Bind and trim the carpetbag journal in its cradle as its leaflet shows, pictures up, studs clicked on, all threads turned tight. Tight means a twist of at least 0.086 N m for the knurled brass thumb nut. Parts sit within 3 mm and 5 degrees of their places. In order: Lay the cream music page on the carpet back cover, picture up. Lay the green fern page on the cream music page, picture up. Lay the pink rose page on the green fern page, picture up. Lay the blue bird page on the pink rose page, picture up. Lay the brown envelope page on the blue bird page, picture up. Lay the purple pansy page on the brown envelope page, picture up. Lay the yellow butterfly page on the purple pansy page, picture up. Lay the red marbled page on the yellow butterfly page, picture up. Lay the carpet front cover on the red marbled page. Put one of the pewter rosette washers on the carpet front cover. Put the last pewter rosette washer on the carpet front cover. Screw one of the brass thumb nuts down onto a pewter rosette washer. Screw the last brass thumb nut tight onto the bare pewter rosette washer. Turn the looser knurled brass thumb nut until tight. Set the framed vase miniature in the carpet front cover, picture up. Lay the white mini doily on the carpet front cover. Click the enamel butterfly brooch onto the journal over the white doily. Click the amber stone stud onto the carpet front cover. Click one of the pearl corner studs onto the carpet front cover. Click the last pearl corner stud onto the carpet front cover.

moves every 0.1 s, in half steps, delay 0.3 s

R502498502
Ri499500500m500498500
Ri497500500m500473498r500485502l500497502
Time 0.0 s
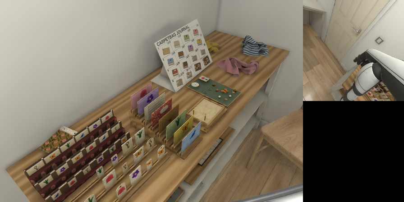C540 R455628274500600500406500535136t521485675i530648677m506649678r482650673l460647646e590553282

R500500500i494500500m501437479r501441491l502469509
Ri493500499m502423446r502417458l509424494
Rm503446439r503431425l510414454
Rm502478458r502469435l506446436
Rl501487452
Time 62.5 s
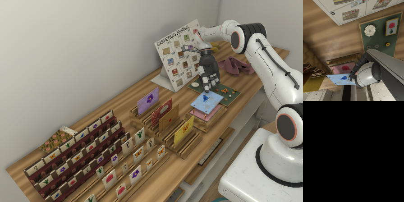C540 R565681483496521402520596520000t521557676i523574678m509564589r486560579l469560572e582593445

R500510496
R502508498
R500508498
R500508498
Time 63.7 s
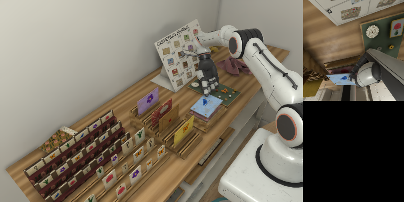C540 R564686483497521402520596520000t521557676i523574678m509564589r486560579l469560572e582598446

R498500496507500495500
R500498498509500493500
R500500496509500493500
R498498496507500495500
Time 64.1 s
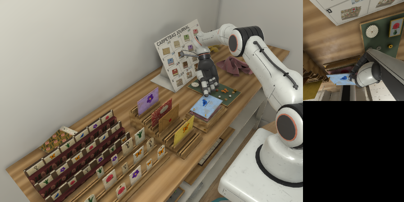C540 R564687483498524403523595522000t521557676i523574678m509564589r485561580l469560572e581596445

R500498498506498497500
hold
R500498498
hold
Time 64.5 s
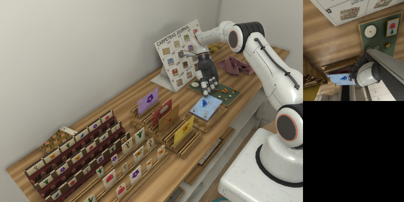C540 R564687483499528404528592527000t521557676i523574678m509564589r485561580l469560572e580591444

hold
Rt503518494i503482493
Rt500499500i500499500
Ri500501500
Rt500499500i500501500
Rt501499499i500502499
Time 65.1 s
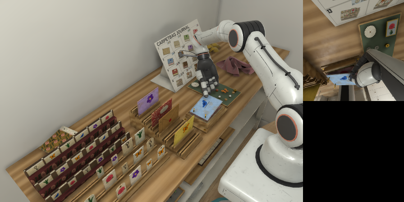C540 R564687483500530404528592528000t521557676i523575679m509564589r485561580l469560572e580590443

Rt501498499i500502499
Rt501493500i499509499m500498506r500497504l501497503
Rm500499506r500498504l501497505
Rt500496501i499506501m500498511r500497509l501497508
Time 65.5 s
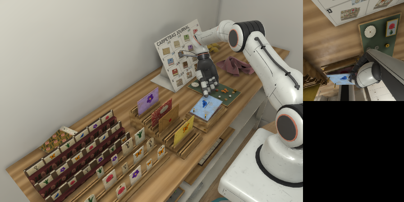C540 R564687483500530404528592528000t521554676i523577678m509564589r485561580l469560572e580590443

Rt499500500m500500506r500500506
Rt500501500m499501505r500499503
R500496496t500501500i500499500m499500503r500500503l500500502
Rm500500503r500500503l500500503
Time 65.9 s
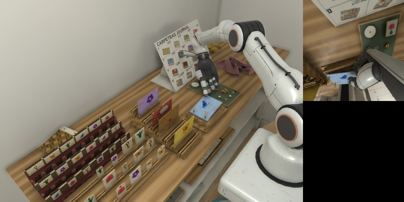C540 R564687483500530405528592528004t522548677i522585678m509562598r486558587l470556579e580590443

R500494498m500500503r500500503
R502494502m500500503r500500503l501500502
R503496506r500499502
R505498511
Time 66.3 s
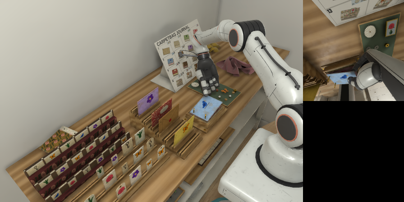C540 R564687483500530405528592528003t521549677i522584679m509562603r486558591l469556583e580590443

R508496517
R510494519
R510492521
R504484516498500504500
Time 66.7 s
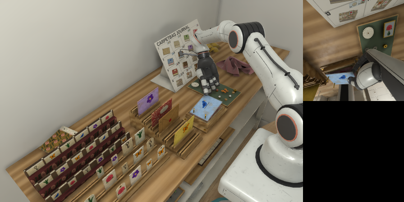C540 R565686485500530405528592529003t521549677i522584679m509562605r486557593l470555584e580591444

R497478506497498512500
R489470491498496524500
R478466478497496536500
R467466465498496546500
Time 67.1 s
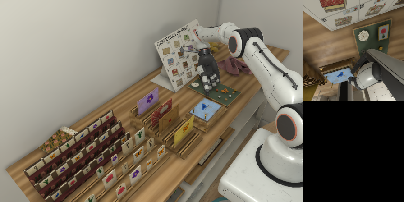C540 R566684490499529404526593528003t521549677i522584679m509562605r486557594l470555584e581597446

R460468456499494552500
R455468449503496557500
R451468447506498559500
R451466445510502559500
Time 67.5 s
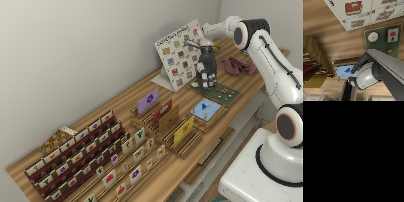C540 R560677484496526404496596526003t521549677i522584679m509562605r486557594l470555584e584589444

R451466445513504557500
R451466447517508554500
R451468445519510552500
R455470445521514548500
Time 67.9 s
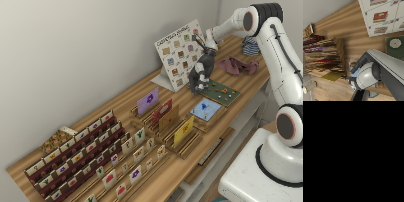C540 R549671473487527405455584530003t521549677i522584679m509562605r486557594l470555584e588574439

R457474448524516544500
R463478448526520539500
R467484451527522535500
R470490453527524533500
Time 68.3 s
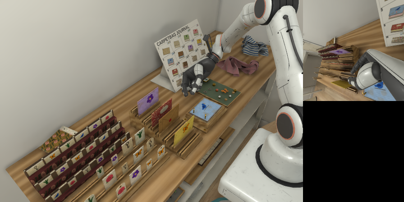C540 R537665462470533411430556544003t521549677i522584679m509562605r486557594l470555584e591560430

R472498455528526527500
R478504462526526521500
R485506470523524516500
R492506479517520512500
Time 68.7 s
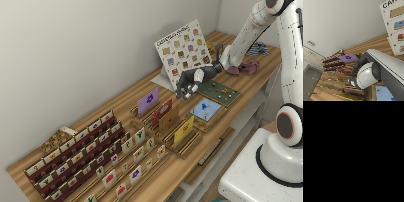C540 R529662453448540425427525564003t521549677i522584679m509562605r486557594l470555584e593550422

R495504485512514505500
R497502492506508503500
R498500496
hold
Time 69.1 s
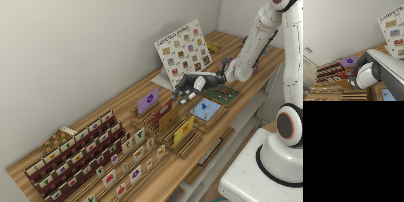C540 R525664449432545441437506577003t521549677i522584679m509562605r486557594l470555584e594545416

hold
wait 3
R498500500
hold
R500498498
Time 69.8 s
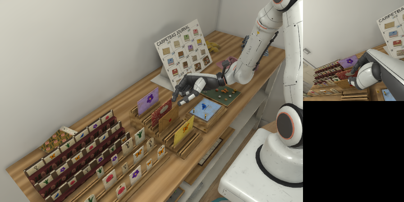C540 R524664448431545443439505579003t521549677i522584679m509562605r486557594l470555584e594545416

hold
R502500498
R500506498
R500514498
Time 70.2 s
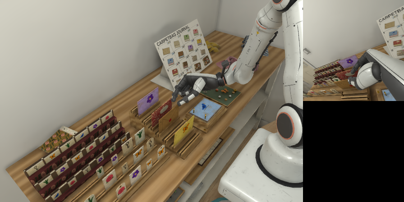C540 R524664449431545443439505579003t521549677i522584679m509562605r486557594l470555584e594545416

R500522498
R500526498
R500526498
R500522498
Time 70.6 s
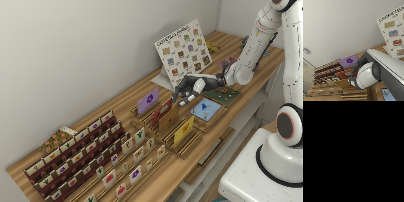C540 R524666448431545443439505579003t521549677i522584679m509562605r486557594l470555584e594546417

R502516498
R502510498
R500504500
hold
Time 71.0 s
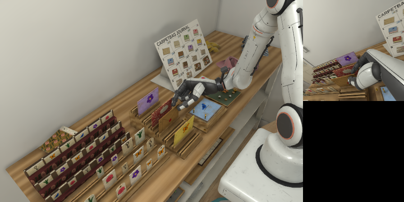C540 R524671448431545443438505579003t521549677i522584679m509562605r486557594l470555584e594550421

hold
hold
Rt500505500i501494500
hold
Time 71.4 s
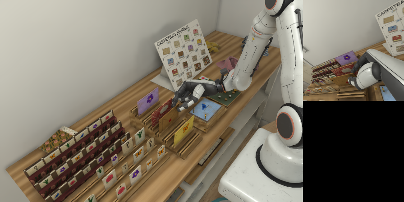C540 R524673449431545443439505579003t521549677i522584679m509562605r486557594l470555584e593551423

Rt500505500i501493500
Rt500505500i501493500
Rt500504500i500495500
Rt500501499i500497499
Rt501513495i502485494m500500498r500500498l500500499
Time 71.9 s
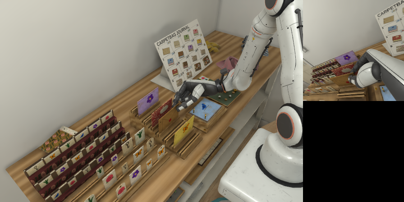C540 R524673449431545443439505579000t522554677i523578679m509562605r486557594l470555584e593551422

Rt503527489i505474489m500500495r500500496l501500496
Rt504539483i506469484r500500496
Rm500500495r500500496l501501496
R500494498t505538484i507467484m500500496r500500496l501501496
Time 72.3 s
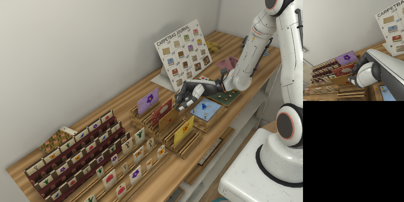C540 R524673448431545443439505579000t521553677i524571678m509562604r486557592l470555584e593551422

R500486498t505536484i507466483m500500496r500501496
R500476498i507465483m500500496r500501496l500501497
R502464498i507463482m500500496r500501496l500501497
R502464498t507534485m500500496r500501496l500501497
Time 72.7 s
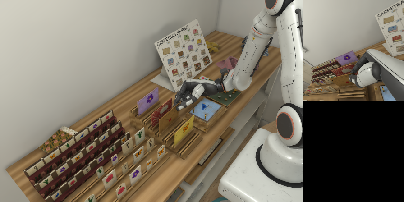C540 R524672448431545443439505579000t520557676i523574678m509562597r486557587l470556578e593551422

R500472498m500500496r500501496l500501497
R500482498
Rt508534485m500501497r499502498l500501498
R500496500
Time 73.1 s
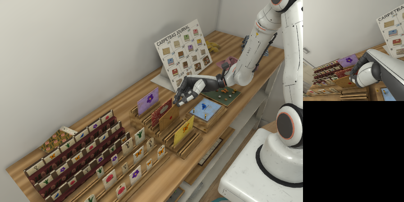C540 R524666448431545444439505579000t519558676i524574679m509562592r486558582l470558574e594546417

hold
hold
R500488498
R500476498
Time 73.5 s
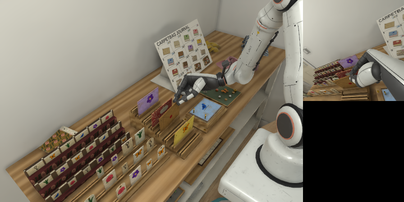C540 R524664448431545443439505579000t519558676i524574679m509563589r486560580l469559572e594545416

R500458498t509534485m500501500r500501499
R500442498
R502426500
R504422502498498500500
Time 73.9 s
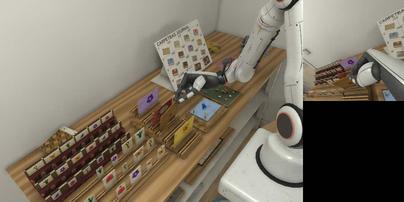C540 R524661448431545443439505579000t518558676i524574679m509563589r486560580l469559572e594543414

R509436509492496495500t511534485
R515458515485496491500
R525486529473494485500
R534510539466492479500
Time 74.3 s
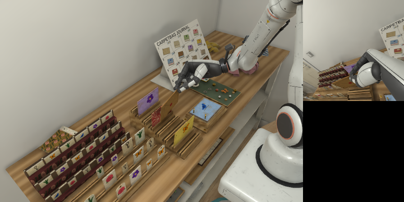C540 R525645449431545443439506579000t518558676i524574679m509564589r486561579l469559572e595536402

R540528546460492472500
R544538548457492468500
R545546551455494462500
R547550551456496458500t512534485i506464483
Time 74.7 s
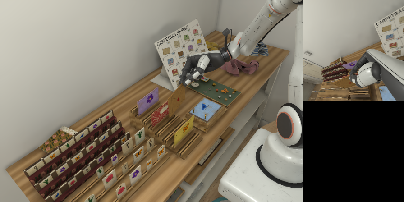C540 R531643455440540431438531572000t519558676i524574679m509564589r486561579l469559572e596536403

R548554549460496454500
R548558549463498450500
R546562549467500449500
R546566547471500447500
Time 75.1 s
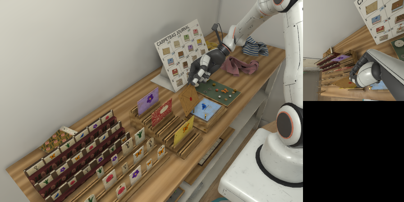C540 R542653465452529417451569553000t519558676i524574679m509564589r486561579l469559572e596547418

R544568544473502445500
R542566542475504445500t513535485
R537560536481506450500
R532550527486504458500
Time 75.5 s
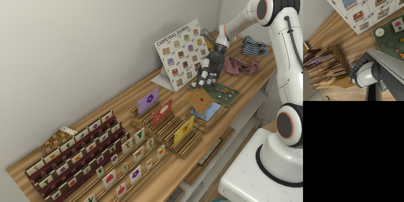C540 R553666476461524411484593532000t519558676i524574679m509564589r486561579l469559572e594563432

R523536516489502471500
R511524509494502481500
R504512502497500490500
Rt514535484
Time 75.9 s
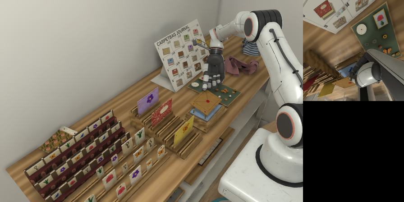C540 R562679484465524409519596518000t519558676i524574679m509564589r486561579l469559572e591580442

hold
hold
hold
hold
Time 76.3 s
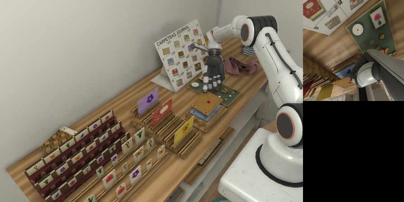C540 R563681485466524409526595516000t519558676i524574679m509564589r486561579l469559572e590586444

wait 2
Rt515535484i506465483
hold
R500500498500500498500
R500502498498500496500
R500504500497500494500
R500508500495500493500
R502508500493500493500
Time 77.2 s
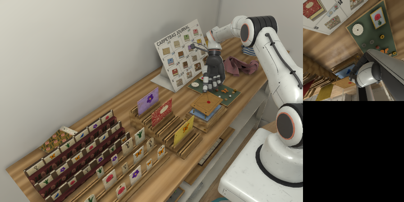C540 R563681485466524409527595516000t519557676i524574679m509564589r486561579l469559572e589586444

R502508500493502493500t516535484
R500508500495502493500
R500510500497500494500
R500508498
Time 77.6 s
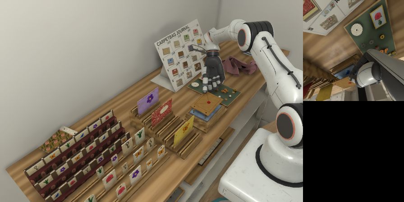C540 R563683486467522408532594511000t519557676i524574679m509564589r486561579l469559572e588591445

R498508496498498500500
R500508498
R500510498
R500508496
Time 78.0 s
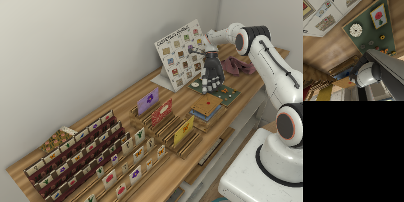C540 R563685486468521408535593509000t520557676i524573679m509564589r486561579l469559572e588596446

R500504498t517535484
hold
hold
hold
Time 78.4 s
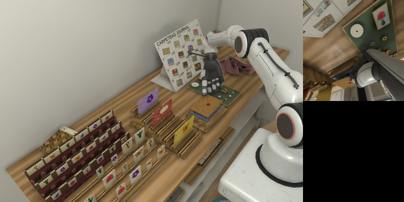C540 R563688486468520407535593509000t520557676i524573679m509564589r486561579l469559572e587599447

R500496496502502498500
R498496496504502496500
R498496498504500496500
R498496498507500495500t518536483i506466483
R500494496509500493500
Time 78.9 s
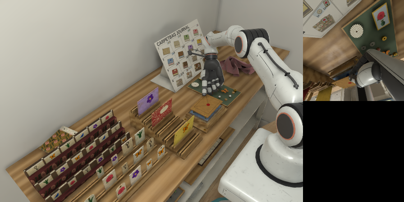C540 R563688486468521408536593509000t520557676i524573679m509564589r486561579l469559572e588598447

R500492496509500493500
R498494496509500493500
R498496498509500493500
R500496498507498495500
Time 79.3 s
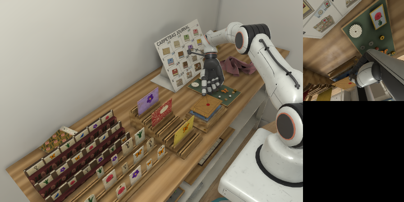C540 R563687486468526409539591513000t520558676i524574679m509564589r486561579l469559572e587593446

R500496496504498496500
hold
hold
Rt519535484
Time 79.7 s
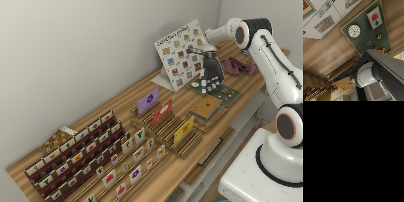C540 R563687486470532410543589518000t520558676i524574679m509564589r486561579l469559572e585588444

hold
Rt514527489i504473488
Rt505509497i501491497
Rt500499500i499500500
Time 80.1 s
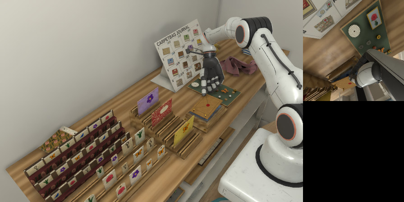C540 R563687486471533410544588519000t520558676i524574679m509564589r486561579l469559572e585587444

Ri499501500
Rt501498500i500501500
Ri500502499
Rt501495500i499507499m500499502r500499502l500499502
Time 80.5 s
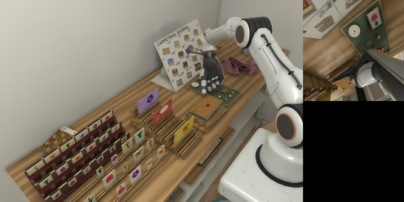C540 R563687486471533410544588519000t520557676i524576679m509564589r486561579l469559572e585587444

Rt501492500i498510499m500501505
Ri499508499m500499507r500497509l500499506
Rt500498500i499502500m500498511r500498506l502496506
Rl501498508
